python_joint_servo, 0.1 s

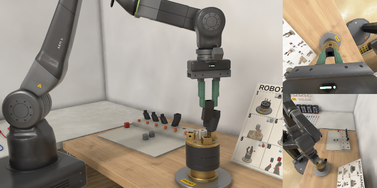R joints 48 35 72 0 73 -98, 374 -442 262, 0 1 -100, -77 64 0, 25. Torso joints 529. Base. Camera -394 -896 466, 72 67 -19, 67 -74 -4
arm.servo_j([0.832, 0.615, 1.251, 0.004, 1.278, -1.714])
arm.gripper.move(0.025)
torso.move(0.529)
base.move(0.000, 0.000, 0.000)

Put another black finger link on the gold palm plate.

arm.servo_j([0.839, 0.629, 1.279, -0.002, 1.231, -1.712])
arm.gripper.move(0.000)
